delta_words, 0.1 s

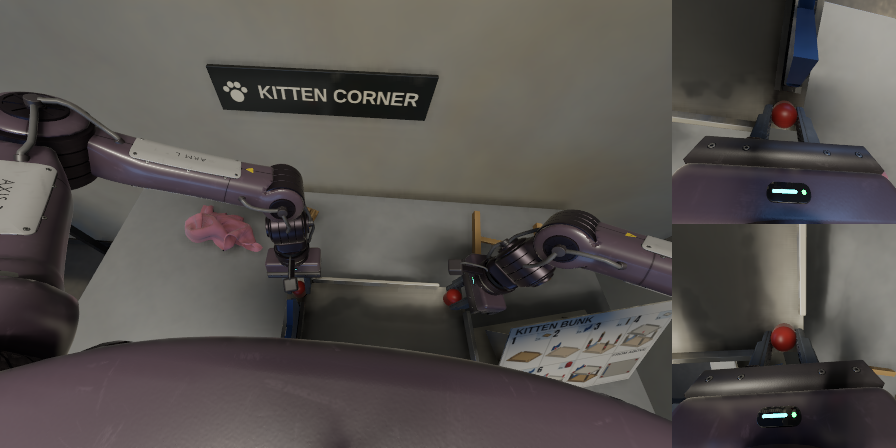R 273 628 186, -20 98 1, 3 0 100, 32. L -88 628 208, 0 97 -25, -100 0 -1, 32. Base. Camera 880, 0 85 52, 100 0 0

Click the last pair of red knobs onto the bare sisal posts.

R down 7 near 1 tipaway 0 close 31 L left 1 down 7 near 1 tipaway 0 close 32 B500500500
